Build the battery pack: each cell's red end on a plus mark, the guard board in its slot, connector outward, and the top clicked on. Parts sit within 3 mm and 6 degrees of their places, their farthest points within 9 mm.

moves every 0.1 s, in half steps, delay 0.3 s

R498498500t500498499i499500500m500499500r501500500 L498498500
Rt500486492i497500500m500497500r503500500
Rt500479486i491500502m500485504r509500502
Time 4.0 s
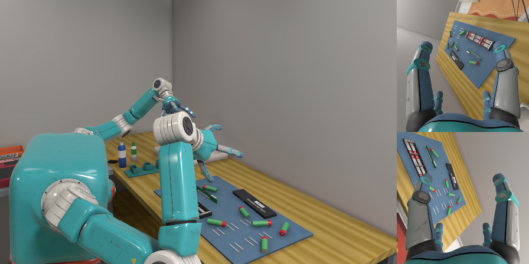C515 R513572461545550574588489454126t500427623i572500623m500572623r428500623e491607384 L479583595538557427407525472126t500573623i573500623m500427623r427500623e405602637

Rt500480486i490500503m500485504r510500503
Rt500487489i490500502m500485503r510500502
Ri492500501m500485502r508500501
Ri494500500m500485501r506500500
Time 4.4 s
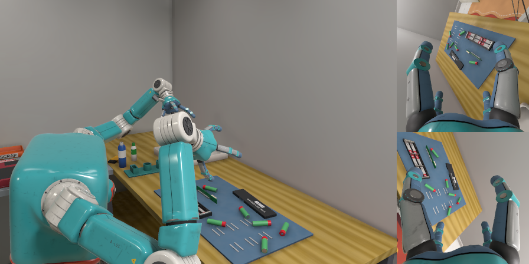C515 R513572461545550574588489454126t500411613i567500624m500564625r433500624e491607384 L479583595537557427407525472126t500573623i573500623m500427623r427500623e405602637

Ri494500500m500485500r506500500
Ri494500500m500485500r506500500
Ri494500500m500485499r506500500
Ri495500500m500485498r505500500
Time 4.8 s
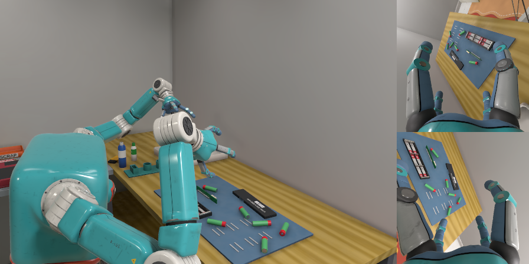C515 R513572461545550574588489454126t500402606i557500626m500546628r443500626e491607384 L479583595537557427407525472126t500573623i573500623m500427623r427500623e405602637

Ri496500499m500486497r504500499
Ri496500499m500486496r504500499
Ri496500499m500486496r504500499
Ri496500499m500487495r504500499
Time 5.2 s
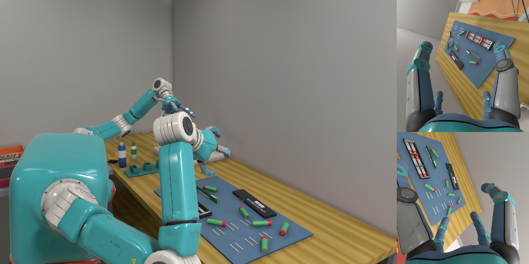C515 R513572461545550574588489454113t500402606i551500626m500529627r449500626e491607384 L479583595537557427407525472126t500573623i573500623m500427623r427500623e405602637

R498496500i496500499m500487494r504500499
R496494499i497500499m500487494r503500499
Ri498500499m500488493r502500499
Rm500488492
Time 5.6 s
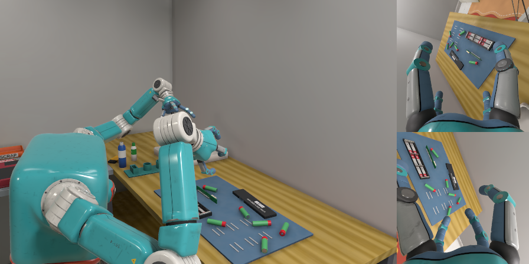C515 R513572461545550574588489454097t500402606i546500624m500513622r454500624e491607384 L479583595537557427407525472126t500573623i573500623m500427623r427500623e405602637

Rm500489492
Rm500490491
R498496498m500490491 L498496500
R498490498m500491490e495490493 L498490500
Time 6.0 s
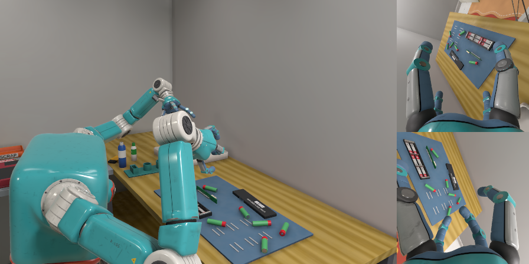C515 R513572461545550574588489454082t500402606i543500623m500498613r457500623e491606384 L479583595537557427407525472126t500573623i573500623m500427623r427500623e405602637

R498480500m500492490e488476484 L498480500e505490497
R496470499m500494492e484464482 L496470497e505480497
R496462499m500496493e484456484 L496460497e503470496
R496454499m500498494e486450486 L498454500e505464495
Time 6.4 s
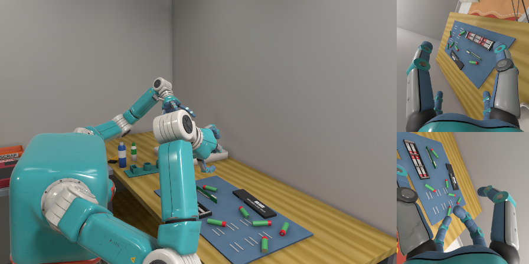C515 R513571461545550574588489454071t500402606i543500623m500487602r457500623e490605384 L479582595537557427407524472126t500573623i573500623m500427623r427500623e405601637

R498446498500500498500m500499495e486444488 L498446500e507458495
R498448498m500500496e489448490 L498448500e505458495
R498456500m500500496e491454493 L498454500e501460496
R500458500m500500496e491454493 L500458500e501462496
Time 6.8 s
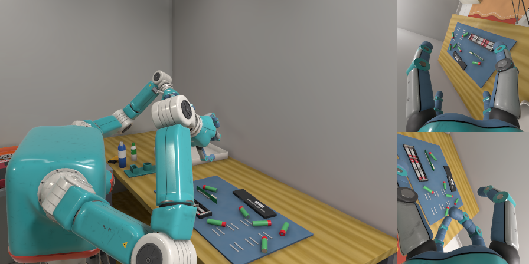C515 R512561460546550574588488454066t500402606i543500623m500482593r457500623e487592380 L479572595537557427407525472126t500573623i573500623m500427623r427500623e407592636

R500460500m500500496e491458493 L498460500e498464498
R498460500m500500496e493460495 L498462500500500498500e498466498
R498458500m500500496e493458495 L498458500e501464496
R498454500m500500496e493454495 L498454500e501458496
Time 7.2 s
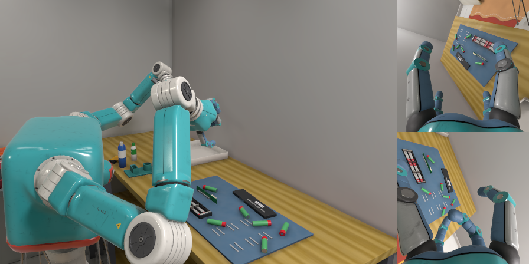C515 R512553460546550574588488454066t500402606i543500623m500482588r457500623e485585378 L479564595537557427407525472126t500573623i573500623m500427623r427500623e408586635

R498454500m500501496e491452495 L498454500e500456498
R498454500m500501496e493452493 L498454500e503456496
R498458500m500501496e493456495 L500458500e500460498
R500460498e495460495 L500460500e500462498
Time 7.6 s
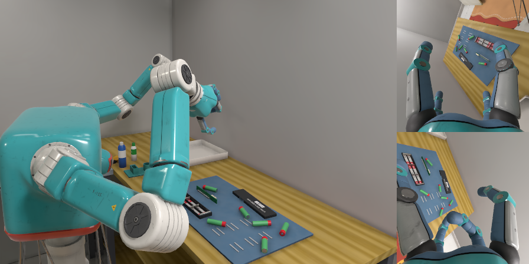C515 R512544461546550574588488454066t500402606i543500623m500482584r457500623e484575377 L479555595538557427407525472126t500573623i573500623m500427623r427500623e408577635

R500462498e495462495 L498462500e500464498
R498460500e495458495 L498458498e500462498
R498464502e495462495 L498462498e500466498
R498462500e494462497 L498464500e500466498
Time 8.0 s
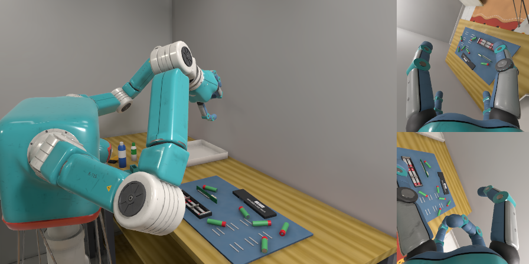C515 R513535460546550574588488454067t500402606i543500623m500483579r457500623e482565376 L479547595538557427407525472126t500573623i573500623m500427623r427500623e408569634

R498458500e495456495 L498460500e500462498
R498456500e495454495 L498458500e500460498
R498456500e495452495 L498456500500500502500e500458498
R498456500e493452493 L500456500e500458498
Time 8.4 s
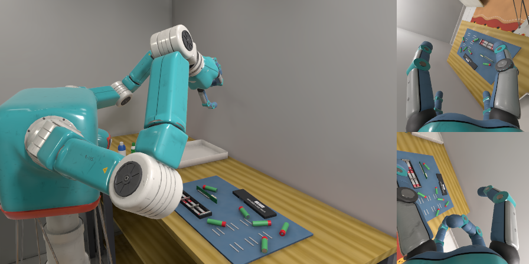C515 R513527461546550574588488454067t500402606i543500623m500483579r457500623e481557375 L479539595538557427407525472126t500573623i573500623m500427623r427500623e408561634

R498460498500500502500e493456493 L500460500e500462498
R498466498e491460491 L498466500e496468499
R500476500e491470491 L498476500e496476499
R498486500e493480493 L498486500
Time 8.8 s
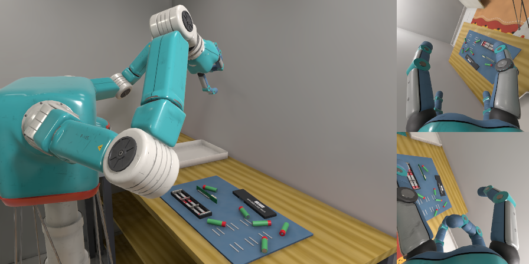C515 R513519461545550574588488454067t500402606i543500623m500483579r457500623e480546374 L479530595537557427407524472126t500573623i573500623m500427623r427500623e408552633

R498492500
hold
hold
hold
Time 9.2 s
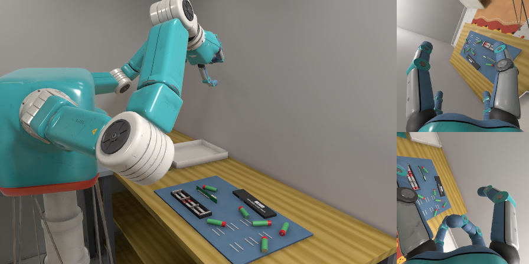C515 R513515461545551573588489454067t500402606i543500623m500483579r457500623e478539372 L479526595537557427407524472126t500573623i573500623m500427623r427500623e408546633

hold
B500500503
B501500514
B501500530
R498496502 L496496501 B501501545
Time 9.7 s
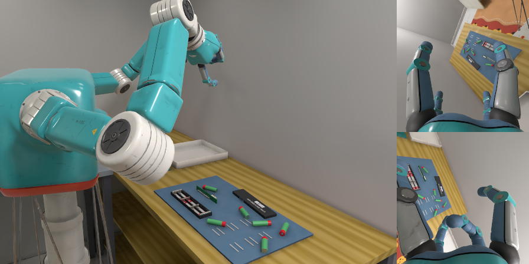C515 R513515461545551574588489454067t500402606i543500623m500483579r457500623e478539372 L479526595537557427407524472126t500573623i573500623m500427623r427500623e408547633

B502502556
R500498502 L498498502 B503504564
B503505570
R500498502 B503507571
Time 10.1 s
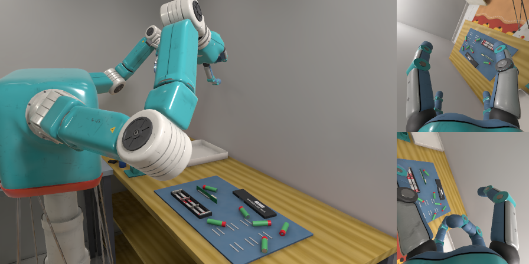C515 R515514469540551577591489460067t500402606i543500623m500483579r457500623e487539379 L471526601543557430410524465126t500573623i573500623m500427623r427500623e398547633

L498496500 B502509567
B502512560
B502514553
B502516541
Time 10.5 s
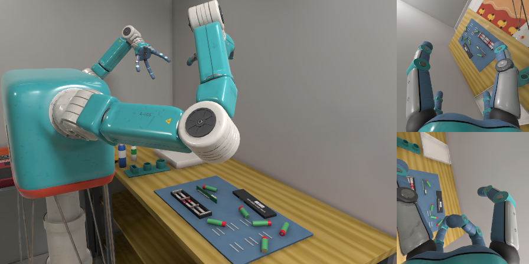C515 R519515494523551583597489480067t500402606i543500623m500483579r457500623e510539400 L449526614556557440419525447126t500573623i573500623m500427623r427500623e370547630

B501517526
L501496496 B500518515
R497496493 L499496494
hold
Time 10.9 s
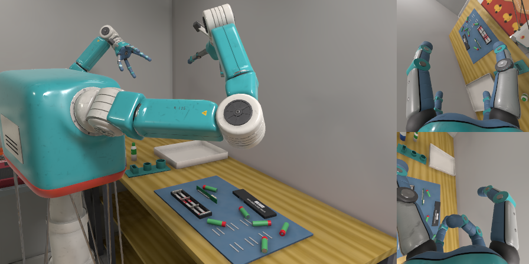C515 R519515514509551586599489496067t500402606i543500623m500483579r457500623e525539419 L430526621565557450428524435126t500573623i573500623m500427623r427500623e350547624

hold
L500498500
hold
L498496498
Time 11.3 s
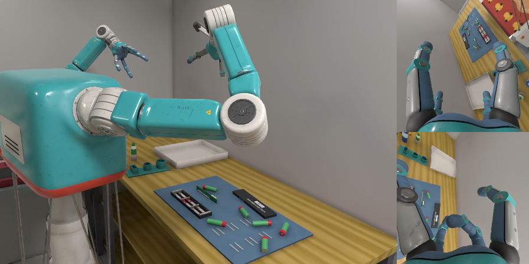C515 R518514515508551586599489498067t500402606i543500623m500483579r457500623e526539421 L428526621566557451429525433126t500573623i573500623m500427623r427500623e347547623

hold
hold
R503512496493500507500 B500500500
R507528493484500514500
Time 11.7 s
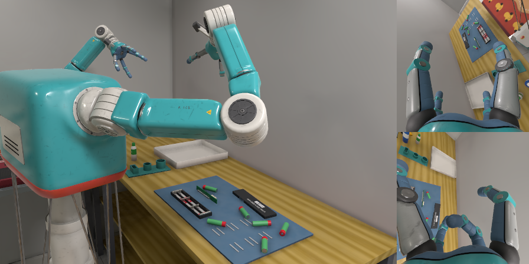C515 R518514516507551586599489498067t500402606i543500623m500483579r457500623e527539421 L427526621566557452430524433126t500573623i573500623m500427623r427500623e347547622

R512548488470500524500
R524564487459504532500 L502498498
R530572490452506538500 L510500503
R526572486450508537500 L504498499500502500500
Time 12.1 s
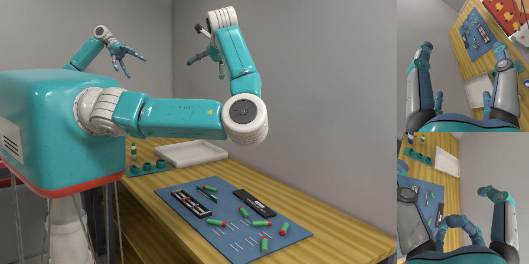C515 R518518515504556583600494500067t500402606i543500623m500483579r457500623e527539422 L426526620567557452430524432126t500573623i573500623m500427623r427500623e345547621

R520568485452508536500
R520568487452510536500
R523572493450514535500e509500536 L496496499
R527576494451516533500e504484525 L498498502500498500500e500502500
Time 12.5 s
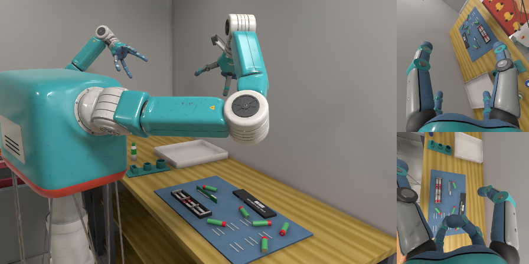C515 R524534512489579560598519493067t500402606i543500623m500483579r457500623e528538425 L428526621566557451430524433126t500573623i573500623m500427623r427500623e347547622

R525578492453518530500e503484519 Le496502499
R524580485456522526500e503490521 Le494500499
R526586486458526522500e502506527 L494498497
R530588488461530519500
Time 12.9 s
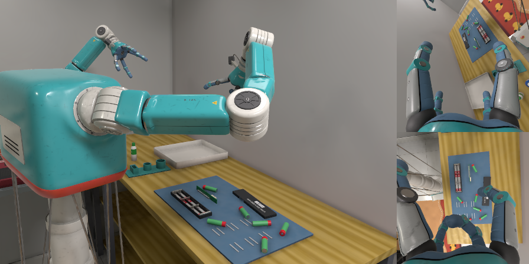C515 R529550510470590532588539473067t500402606i543500623m500483579r457500623e529537431 L428526621566557451430524433126t500573623i573500623m500427623r427500623e347547622

R530594486468532514500
R531598482475536508500
R529598480486540502500
R529598480494542499500
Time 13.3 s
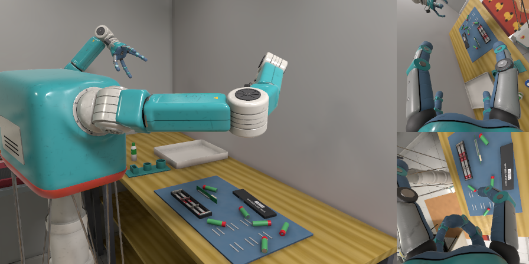C515 R535571506457590508571540441067t500402606i543500623m500483579r457500623e530540437 L427526621566557452430525433126t500573623i573500623m500427623r427500623e347547622

R529596480505542495500
R529596480513542492500
R529594478523542491500 L498496498
R527590480529542492500
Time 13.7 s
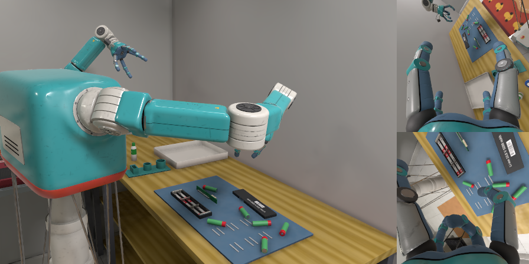C515 R541591502457589511552535422067t500402606i543500623m500483579r457500623e529546433 L427526621566557452430525433126t500573623i573500623m500427623r427500623e347547622

R527588480536540491500
R529588480540538492500
R531588478543534494500
R531586478541532494500
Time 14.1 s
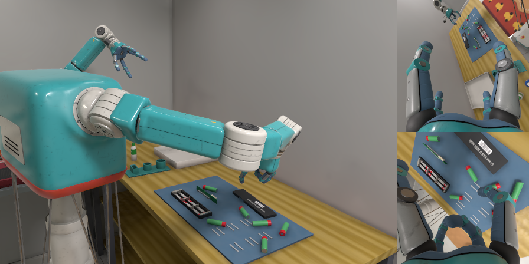C515 R547612499468588536528545415067t500402606i543500623m500483579r457500623e525554420 L427526621566557452430525433126t500573623i573500623m500427623r427500623e347546622

R525568481533524495500
R518544486523516495500
R509520493
hold
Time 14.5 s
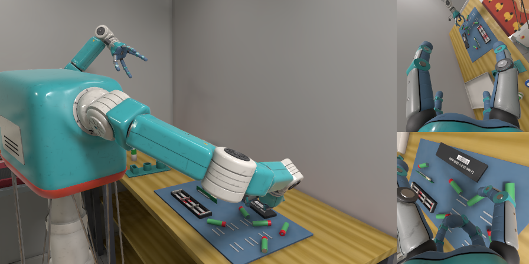C515 R554631495486574566510568427067t500402606i543500623m500483579r457500623e517567409 L427526621566557452430525433126t500573623i573500623m500427623r427500623e347547622

hold
R498498500
hold
R497506506
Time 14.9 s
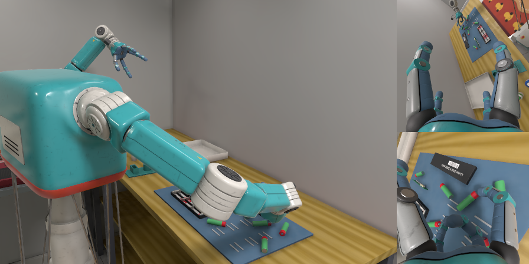C515 R557637493492567574506575434067t500402606i543500623m500483579r457500623e513574407 L427526621566557452430525433126t500573623i573500623m500427623r427500623e347546622

R496514512
R495530520502498500500
R495538521
R493536519500498500500
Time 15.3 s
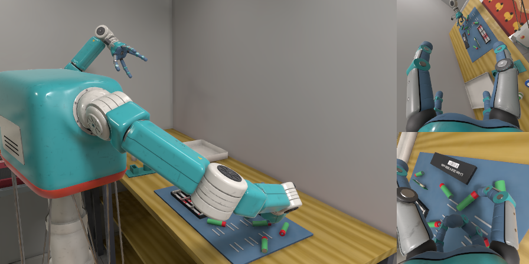C515 R557637494492567574506574434067t500402606i543500623m500483579r457500623e513574408 L427526621566557452430525433126t500573623i573500623m500427623r427500623e347546622

R496524512
R497510504
R500500500
hold
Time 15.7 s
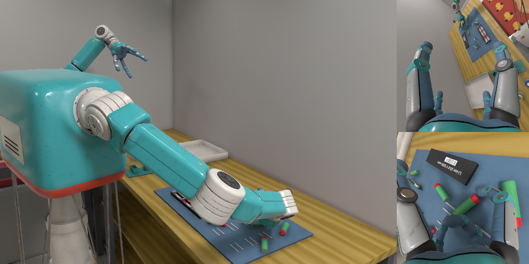C515 R556645498491566574507575434067t500402606i543500623m500483579r457500623e513580413 L427526621566557452430525433126t500573623i573500623m500427623r427500623e347547622

hold
hold
hold
hold
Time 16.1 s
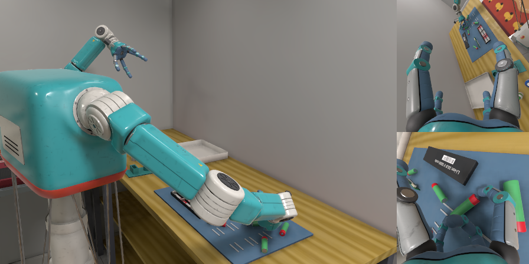C515 R556647499491566574507575434067t500402606i543500623m500483579r457500623e513581414 L427526621566557452430525433126t500573623i573500623m500427623r427500623e347546622

R500496500
hold
hold
hold
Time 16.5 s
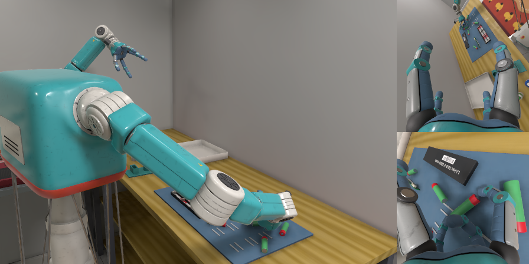C515 R556647499491566574507575434067t500402606i543500623m500483579r457500623e513581414 L427526621566557452430525433126t500573623i573500623m500427623r427500623e347546622

Ri490500500r510500500
hold
hold
Ri494500499r508500499
